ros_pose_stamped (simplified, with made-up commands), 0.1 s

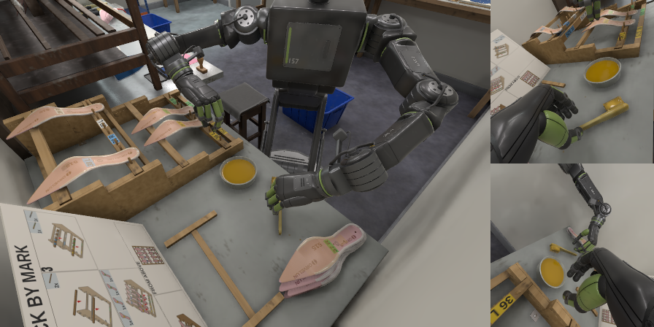R 422 -241 953, 21 12 -97, 33 92 19, 24, tips 12 28 124, 21 67 125, 4 67 126, -10 40 66, -22 39 60. L 568 -4 867, -15 -12 -98, -17 98 -10, 24, tips 15 -27 124, 22 -67 126, 4 -66 126, -12 -67 122, -28 -70 110. Base. Camera 924 -16 1387, -65 -16 -75, -23 97 -1
right_pose: {position: {x: 0.4223, y: -0.2413, z: 0.9532}, orientation: {x: 0.178, y: 0.976, z: 0.079, w: 0.094}}
right_gripper: {position: 0.0242}
right_thumb: {thumb_x: 0.0123, thumb_y: 0.0280, thumb_z: 0.1240}
right_index: {index_x: 0.0205, index_y: 0.0672, index_z: 0.1252}
right_middle: {middle_x: 0.0037, middle_y: 0.0672, middle_z: 0.1259}
right_ring: {ring_x: -0.0104, ring_y: 0.0399, ring_z: 0.0662}
right_little: {little_x: -0.0216, little_y: 0.0390, little_z: 0.0600}
left_pose: {position: {x: 0.5676, y: -0.0039, z: 0.8666}, orientation: {x: 0.079, y: -0.992, z: 0.055, w: 0.082}}
left_gripper: {position: 0.0244}
left_thumb: {thumb_x: 0.0148, thumb_y: -0.0271, thumb_z: 0.1243}
left_index: {index_x: 0.0215, index_y: -0.0666, index_z: 0.1258}
left_middle: {middle_x: 0.0039, middle_y: -0.0663, middle_z: 0.1257}
left_ring: {ring_x: -0.0123, ring_y: -0.0672, ring_z: 0.1218}
left_little: {little_x: -0.0280, little_y: -0.0696, little_z: 0.1096}
base: {forward: 0.0000, left: 0.0000, turn_left: 0.000}

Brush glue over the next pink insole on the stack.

right_gripper: {position: 0.0245}
right_thumb: {thumb_x: 0.0122, thumb_y: 0.0280, thumb_z: 0.1240}
right_index: {index_x: 0.0205, index_y: 0.0673, index_z: 0.1251}
right_middle: {middle_x: 0.0037, middle_y: 0.0672, middle_z: 0.1258}
right_ring: {ring_x: -0.0105, ring_y: 0.0400, ring_z: 0.0661}
right_little: {little_x: -0.0210, little_y: 0.0390, little_z: 0.0604}
left_pose: {position: {x: 0.5657, y: -0.0053, z: 0.8485}, orientation: {x: 0.075, y: -0.992, z: 0.054, w: 0.083}}
left_gripper: {position: 0.0243}
left_middle: {middle_x: 0.0039, middle_y: -0.0664, middle_z: 0.1257}
left_ring: {ring_x: -0.0122, ring_y: -0.0674, ring_z: 0.1218}
left_little: {little_x: -0.0280, little_y: -0.0697, little_z: 0.1096}
